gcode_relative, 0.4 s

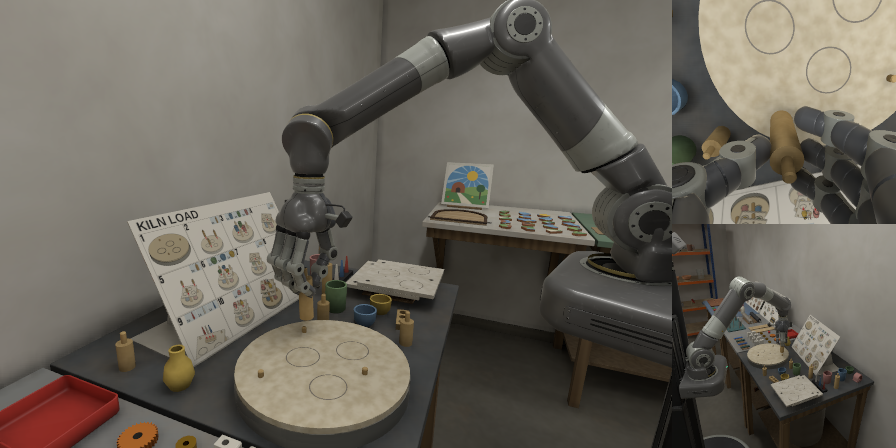R 522 380 153, -1 4 -100, 4 100 4, 23, tips 0 -23 175, 30 17 177, 0 23 179, -30 17 177. Base. Camera 16 852 441, 65 -72 -24, -74 -68 2

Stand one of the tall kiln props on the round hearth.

G91 G1 X2.0 Y2.2 Z-11.5 A0.0 B0.0 C0.0 S8.2
